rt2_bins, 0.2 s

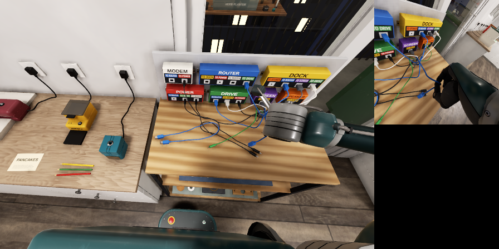R 399 -267 207, 16 8 -98, 45 -89 0, 0, tips 16 42 107, 19 51 108, 7 45 63, -10 43 56, -22 42 51. Base. Head 3 57. Camera 122 -2 666, 54 3 -84, 5 -100 0

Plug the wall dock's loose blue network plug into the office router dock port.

0 123 106 129 129 128 132 254 128 128 128 128 128 128 128 128 128 128 128 128 128 128 128 128 128 128 128 128
